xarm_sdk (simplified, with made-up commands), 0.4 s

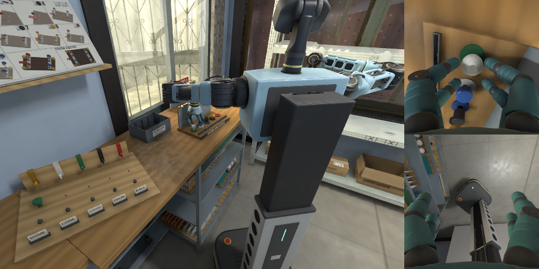R 347 -301 271, 0 0 -100, -68 -73 0, 112, tips 19 -66 131, 19 66 131, -19 66 131, -19 -66 131. L 535 283 65, 0 0 -100, 56 83 0, 34, tips 19 25 131, 19 -25 131, -19 -25 131, -19 25 131. Base. Camera -593 416 676, 84 -13 -52, -16 -99 0
right.set_servo_cartesian([347.2, -301.0, 270.6, -180.0, 0.1, -43.2])
right.set_gripper_position(850)
right.move_thumb(18.6, -65.9, 131.1)
right.move_index(18.6, 65.8, 131.2)
right.move_middle(-18.6, 65.7, 131.2)
right.move_ring(-18.6, -65.8, 131.2)
left.set_servo_cartesian([535.3, 283.3, 64.9, 180.0, 0.0, 145.7])
left.set_gripper_position(258)
left.move_thumb(18.5, 25.4, 130.9)
left.move_index(18.6, -24.7, 131.0)
left.move_middle(-18.6, -24.8, 131.1)
left.move_ring(-18.6, 24.9, 131.0)
base.move(0.0, 0.0, 0.0)

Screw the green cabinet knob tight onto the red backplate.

right.set_servo_cartesian([347.2, -300.9, 270.8, -180.0, 0.1, -43.2])
right.move_index(18.6, 65.7, 131.2)
right.move_ring(-18.6, -65.7, 131.2)
left.set_servo_cartesian([537.9, 298.3, 65.0, 179.7, 0.1, 204.7])
left.set_gripper_position(256)
left.move_thumb(18.5, 25.3, 131.7)
left.move_middle(-18.6, -24.9, 131.0)
left.move_ring(-18.6, 24.6, 131.1)
base.move(-0.1, 0.1, 0.0)
